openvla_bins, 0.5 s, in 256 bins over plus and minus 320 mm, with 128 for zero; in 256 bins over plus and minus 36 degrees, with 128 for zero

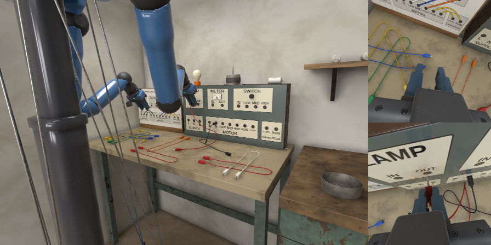R 54 -112 1194, 39 67 63, 80 9 -59, 12. L -231 -88 1192, 32 58 75, 90 5 -42, 26. Base. Camera 373, -5 -98 -22

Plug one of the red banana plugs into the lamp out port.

133 126 134 128 128 129 0 128 128 128 128 128 128 71 128 128 128
